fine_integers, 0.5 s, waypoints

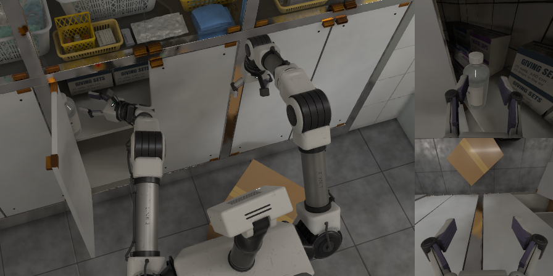R 597 -246 862, 0 0 -100, 0 100 0, 96. L 792 263 732, 63 75 -22, 77 -64 0, 56. Camera -277 282 2257, 46 -21 -86, -32 -95 6
59663,-24604,86221,-6,-31403,-6,9600,79207,26275,73151,-19126,-8920,-15333,5598

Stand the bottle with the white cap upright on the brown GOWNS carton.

59670,-24552,86230,-10,-31410,3,9598,83931,35583,72814,-17176,-10773,-13955,5599
